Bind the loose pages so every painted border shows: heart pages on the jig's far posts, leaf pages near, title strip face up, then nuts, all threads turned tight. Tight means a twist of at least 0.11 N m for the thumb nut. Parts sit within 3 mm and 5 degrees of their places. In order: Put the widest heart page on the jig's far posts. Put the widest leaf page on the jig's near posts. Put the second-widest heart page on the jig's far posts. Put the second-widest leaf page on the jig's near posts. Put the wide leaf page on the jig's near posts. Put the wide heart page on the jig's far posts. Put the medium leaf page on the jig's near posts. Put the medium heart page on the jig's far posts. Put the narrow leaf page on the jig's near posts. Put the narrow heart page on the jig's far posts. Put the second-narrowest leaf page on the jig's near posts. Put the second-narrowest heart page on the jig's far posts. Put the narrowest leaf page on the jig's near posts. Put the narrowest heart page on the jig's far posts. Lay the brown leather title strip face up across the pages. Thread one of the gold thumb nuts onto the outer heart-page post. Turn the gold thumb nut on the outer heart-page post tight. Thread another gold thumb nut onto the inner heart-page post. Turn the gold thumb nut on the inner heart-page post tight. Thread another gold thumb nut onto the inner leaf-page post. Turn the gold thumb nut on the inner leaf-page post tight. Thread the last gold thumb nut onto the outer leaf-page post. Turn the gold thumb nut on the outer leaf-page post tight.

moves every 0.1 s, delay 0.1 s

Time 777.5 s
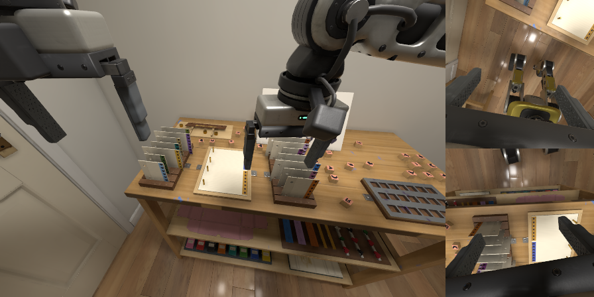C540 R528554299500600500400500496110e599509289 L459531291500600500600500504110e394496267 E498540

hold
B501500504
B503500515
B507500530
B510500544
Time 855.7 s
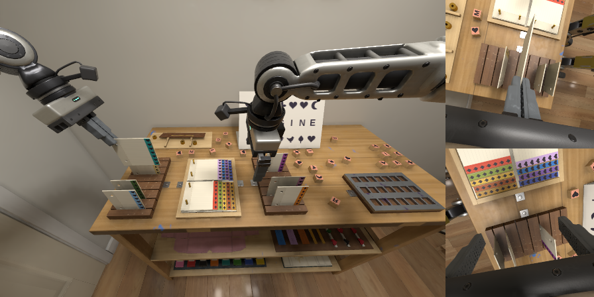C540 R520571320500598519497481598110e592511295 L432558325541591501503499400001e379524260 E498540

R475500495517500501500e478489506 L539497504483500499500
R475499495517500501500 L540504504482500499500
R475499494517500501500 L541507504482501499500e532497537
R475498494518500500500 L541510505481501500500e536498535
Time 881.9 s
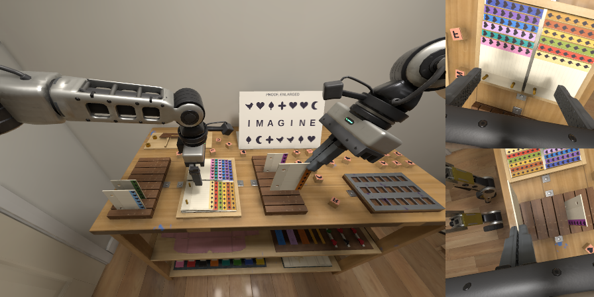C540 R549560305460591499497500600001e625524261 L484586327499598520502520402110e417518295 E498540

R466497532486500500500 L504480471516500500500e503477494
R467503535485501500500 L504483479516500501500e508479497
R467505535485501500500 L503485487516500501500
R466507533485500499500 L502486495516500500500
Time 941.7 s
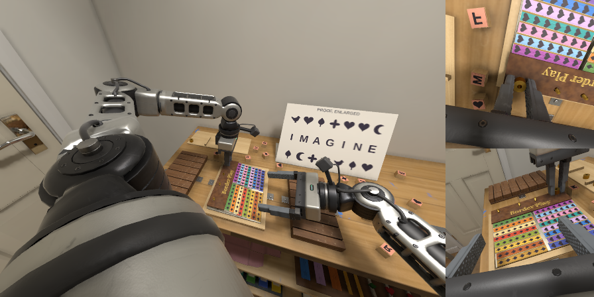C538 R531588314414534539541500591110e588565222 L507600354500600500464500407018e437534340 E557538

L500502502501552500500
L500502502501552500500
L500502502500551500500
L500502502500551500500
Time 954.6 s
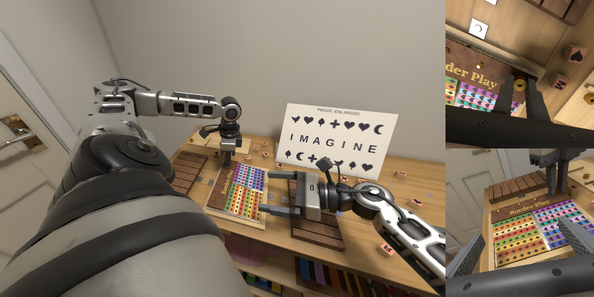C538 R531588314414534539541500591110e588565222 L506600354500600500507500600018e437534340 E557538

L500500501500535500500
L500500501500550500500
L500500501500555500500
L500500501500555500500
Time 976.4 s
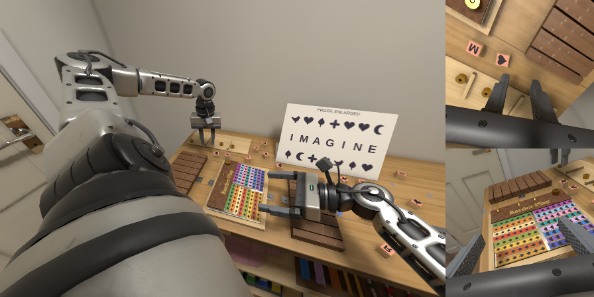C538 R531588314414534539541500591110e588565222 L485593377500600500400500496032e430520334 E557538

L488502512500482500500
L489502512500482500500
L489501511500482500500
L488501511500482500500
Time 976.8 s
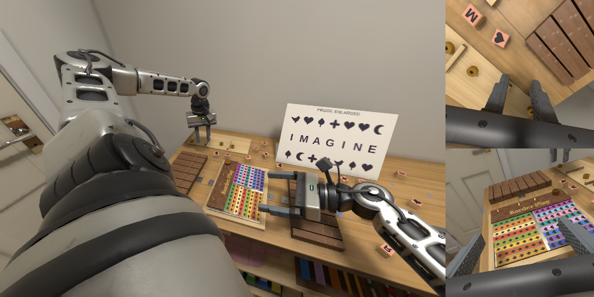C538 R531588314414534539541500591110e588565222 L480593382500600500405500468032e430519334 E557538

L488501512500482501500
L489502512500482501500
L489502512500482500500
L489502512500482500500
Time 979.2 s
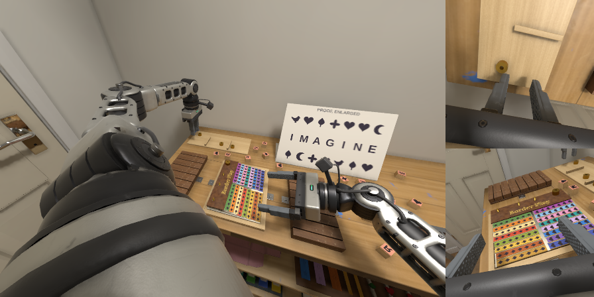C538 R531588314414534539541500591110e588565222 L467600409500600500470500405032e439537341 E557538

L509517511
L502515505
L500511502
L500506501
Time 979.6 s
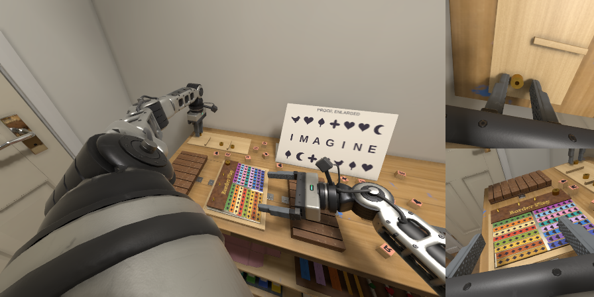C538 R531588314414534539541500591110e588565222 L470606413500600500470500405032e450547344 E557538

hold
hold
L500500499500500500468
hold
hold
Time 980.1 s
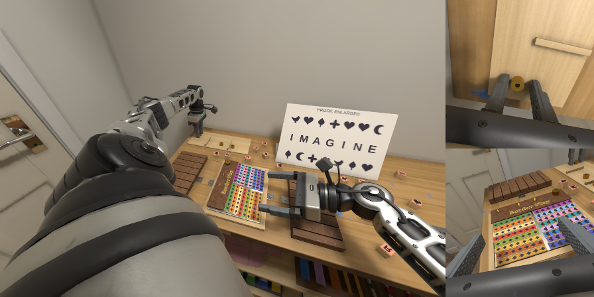C538 R531588314414534539541500591110e588565222 L471607413500600500470500405024e450547344 E557538

hold
L500498500
L500488500
L501477499500499500500
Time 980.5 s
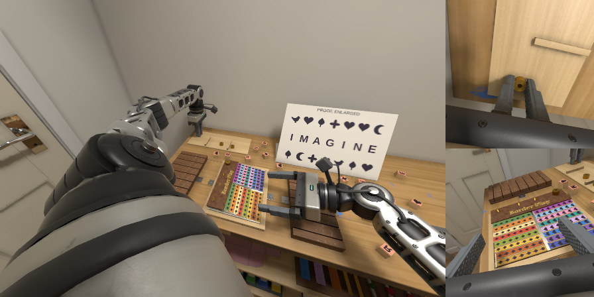C538 R531588314414534539541500591110e588565222 L471606413500600500470500405017e450547344 E557538

L505474489500493500500
L509477478500487500500
L512485470500484500500
L514493467499483499500
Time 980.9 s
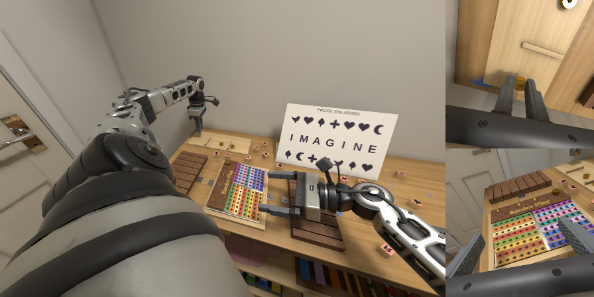C538 R531588314414534539541500591110e588565222 L473596407499600501483501401017e443542342 E557538

L515497466499482499500
L515497466499481499500
L514497465499481500500
L514497466499481500500
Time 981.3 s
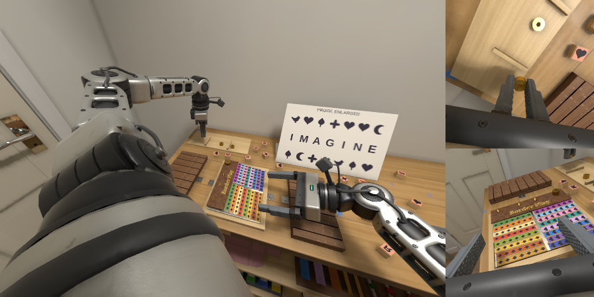C538 R531588314414534539541500591110e588565222 L480594392500600500510500401017e434528338 E557538

L514497466499481499500
L514497466500482499500
L514497467500482500500
L515497467499481500500
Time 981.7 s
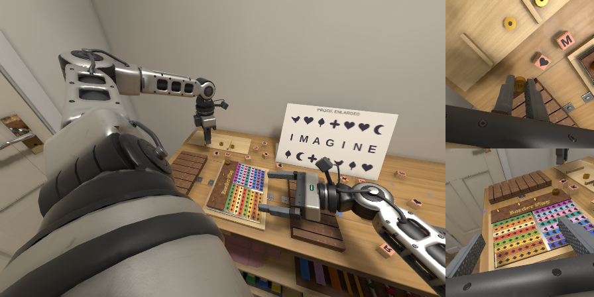C538 R531588314414534539541500591110e588565222 L486593377500600501538501407017e431519335 E557538

L515497467499481500500
L514496467500482500500
L514496467500482500500
L514497467499481499500
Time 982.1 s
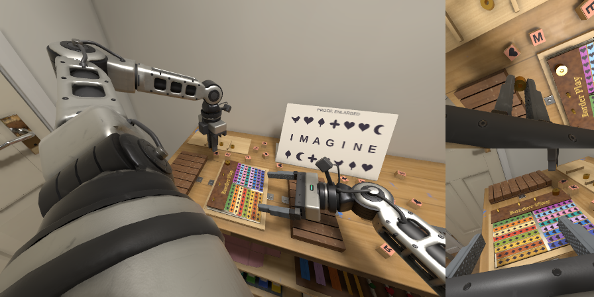C538 R531588314414534539541500591110e588565222 L492591362500600501562501421017e430515333 E557538

L514497467499481499500
L514496467500482500500
L514497467500482500500
L513499469500482500500
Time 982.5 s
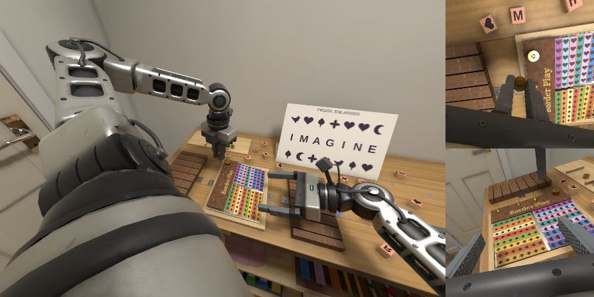C538 R531588314414534539541500591110e588565222 L499589348500600500581500442017e431515333 E557538

L509503478499487500500
L505507488499493500500
L503505496
hold
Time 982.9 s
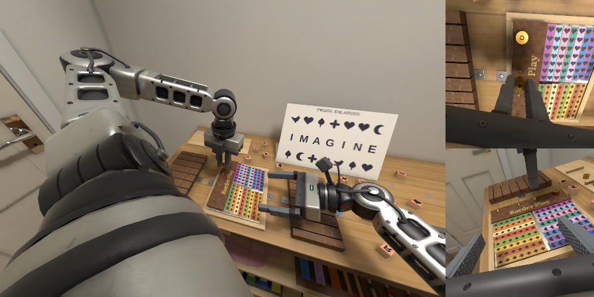C538 R531588314414534539541500591110e588565222 L502591340500600500590500456017e432519335 E557538

L500500500
hold
L500501500
L499506500
L498512500
L499514500
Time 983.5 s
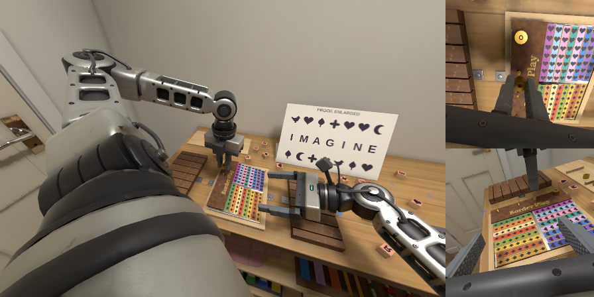C538 R531588314414534539541500591110e588565222 L502592339500600500590500456017e432519336 E557538

L500514500
L500510500
L499507500
L500506500
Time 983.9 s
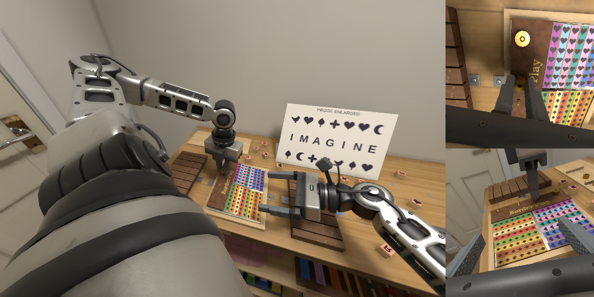C538 R531588314414534539541500591110e588565222 L502598339500600500590500456017e433521336 E557538

L501505500
L500504500
L500503500500504500500
L500502500500522500500
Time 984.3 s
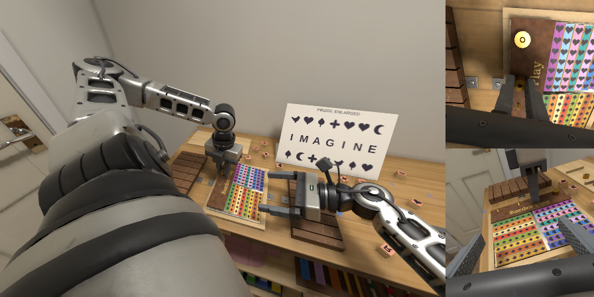C538 R531588314414534539541500591110e588565222 L502600339500600500590500456017e433522337 E557538

L500502500500542500500
L500502500500552500500
L500502500500554500500
L500502500500553500500
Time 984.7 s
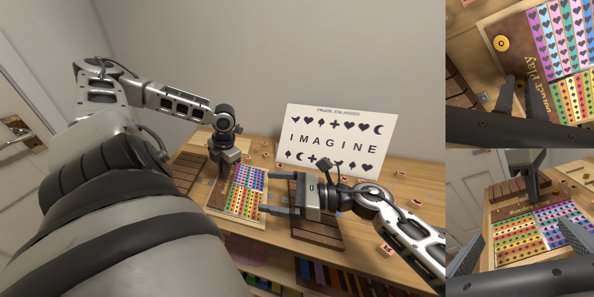C538 R531588314414534539541500591110e588565222 L502600340500600500555500417017e434523337 E557538

L500502500500553500500
L500502500500554500500
L500502500500554500500
L500502500500554500500
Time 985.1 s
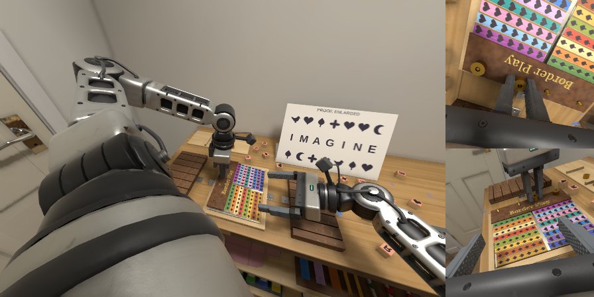C538 R531588314414534539541500591110e588565222 L502600340500600500488500401017e434522337 E557538

L500502500500554500500
L500502500500553500500
L500503500500553500500
L500502500500554500500
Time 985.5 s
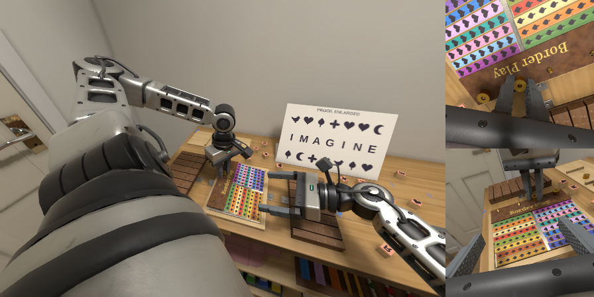C538 R531588314414534539541500591110e588565222 L502600340500600500420500440017e434522337 E557538

L500502499499554500500
L499502499499554500500
L499502499500554500500
L499502500500554500500
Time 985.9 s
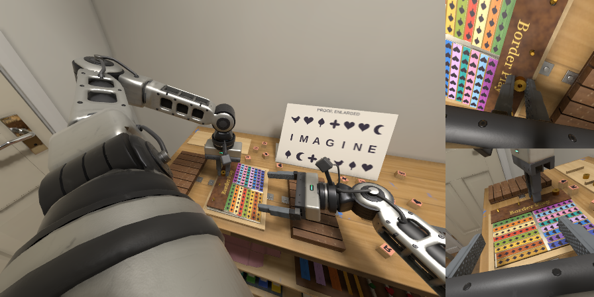C538 R531588314414534539541500591110e588565222 L502600340500600500403500526017e434522337 E557538

L499502500500553500500
L499502500500553500500
L499502500500550501500e498505500
L499502500500532501500
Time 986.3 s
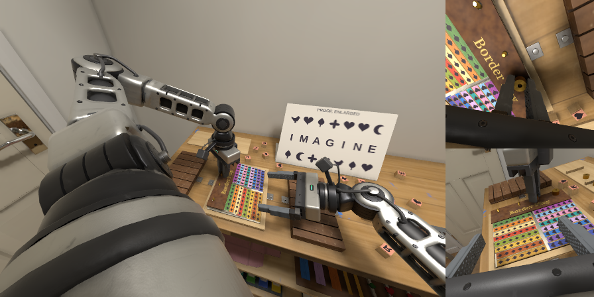C538 R531588314414534539541500591110e588565222 L502600340501600500452500587017e434521337 E557538

hold
hold
hold
L499502500500500500510
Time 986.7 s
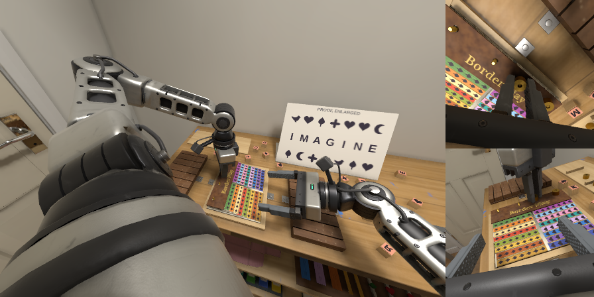C538 R531588314414534539541500591110e589565222 L502600340500600500478500597017e433522337 E557538

L499502500500500500509
hold
hold
L500500500500497500500
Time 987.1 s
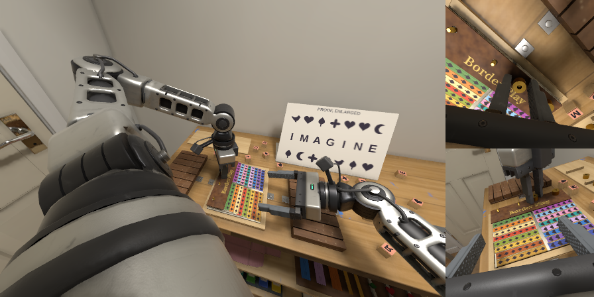C538 R531588314414534539541500591110e589565222 L502600339500600500477500597026e433522337 E557538

L500500500500478500500
L500500500500456500500
L500500500500447500500
L500500500500446500500
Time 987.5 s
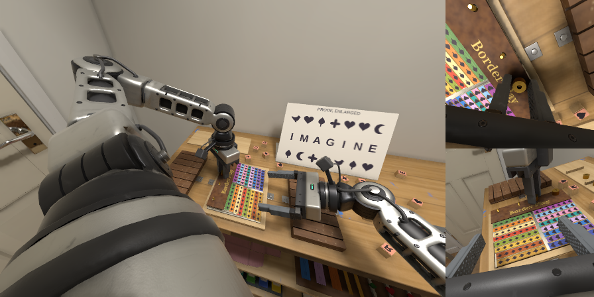C538 R531588314414534539541500591110e589565222 L502600340500600500438500578026e433522337 E557538

L500500500500445500500
L500500500500445500500
L500499500500446500500
L500499500500446500500
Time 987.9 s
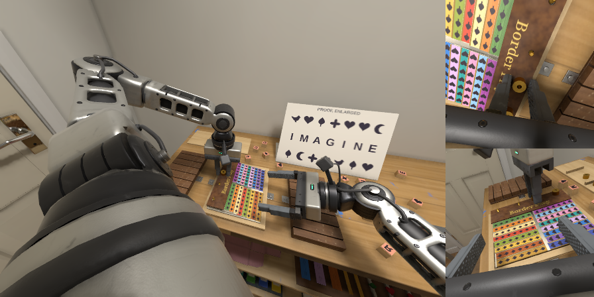C538 R531588314414534539541500591110e589565222 L502600340500600500400500507026e433522337 E557538

L500500500500445500500
L500500500500445500500
L500500500500445500500
L500500500500446500500
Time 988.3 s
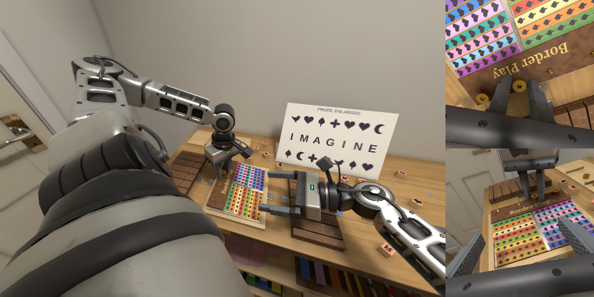C538 R531588314414534539541500591110e589565222 L502600340500600500427500431026e433522337 E557538

L500500500500446500500
L500500500500445500500
L500499500500445500500
L500499500500446500500
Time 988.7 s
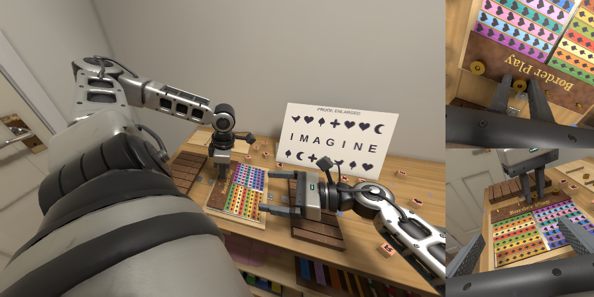C538 R531588314414534539541500591110e589565222 L502600339500600500502500400026e433522337 E557538

L500500500500446500500
L500500500500445500500
L500500500500445500500
L501500500500446500500
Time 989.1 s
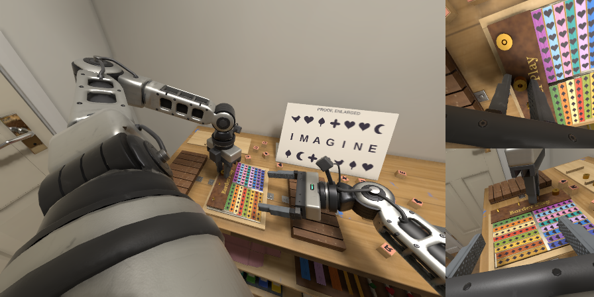C538 R531588314414534539541500591110e589565222 L502600339500600500575500434026e433522337 E557538

L501500500500446500500
L500499500500445500500
L500499500500445500500
L500500500500445500500
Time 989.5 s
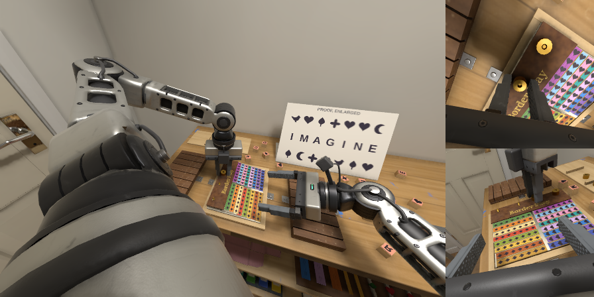C538 R531588314414534539541500591110e589565222 L502600339500600500599500511026e433523337 E557538

L500500500500446500500
L500500500501446500500
L500500500501445500500
L500500500500449500500
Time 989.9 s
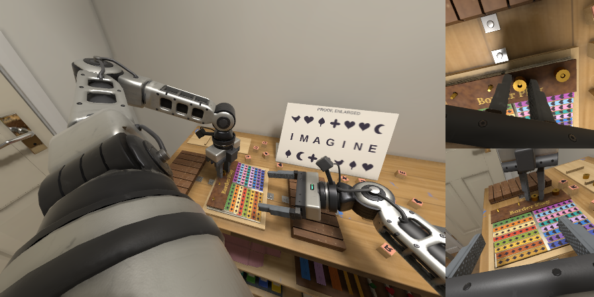C538 R531588314414534539541500591110e589565222 L502600339500600500559500580026e433523337 E557538

L500500500500469500500
L500500500500489500500
hold
hold
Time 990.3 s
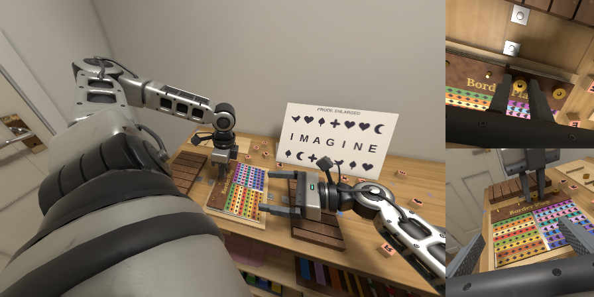C538 R531588314414534539541500591110e589565222 L502600339500600500524500597026e433523337 E557538

L500500500500500500486
hold
hold
hold
L500500500500504500500
